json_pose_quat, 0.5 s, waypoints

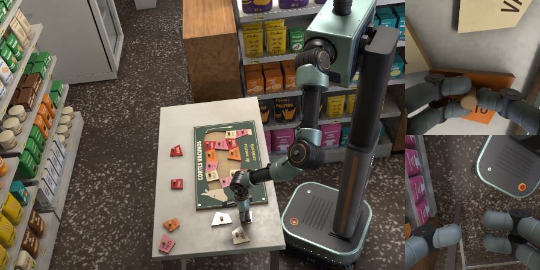R 217 -236 898, -4 4 -100, -51 86 6, 18, tips 0 -18 129, 12 17 131, -12 17 130. L 221 549 835, 0 0 -100, 65 -76 0, 2, tips 0 11 130, 12 -9 131, -12 -7 131. Base. Camera -312 1436 2375, 43 -57 -70, -86 -50 -12
{"right": {"position": [0.217, -0.236, 0.898], "rotation": [0.013, 0.263, -0.964, -0.026], "gripper": 0.018, "thumb": [0.000, -0.018, 0.129], "index": [0.012, 0.017, 0.131], "middle": [-0.012, 0.017, 0.130]}, "left": {"position": [0.221, 0.549, 0.835], "rotation": [0.001, -0.939, -0.344, 0.000], "gripper": 0.002, "thumb": [0.000, 0.011, 0.130], "index": [0.012, -0.009, 0.131], "middle": [-0.012, -0.007, 0.131]}, "base": [0.000, 0.000, 0.000]}

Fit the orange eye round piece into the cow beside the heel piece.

{"right": {"index": [0.012, 0.017, 0.130]}, "left": {"position": [0.223, 0.547, 0.855], "gripper": 0.000, "thumb": [0.000, 0.010, 0.129], "index": [0.012, -0.008, 0.130], "middle": [-0.012, -0.006, 0.130]}}
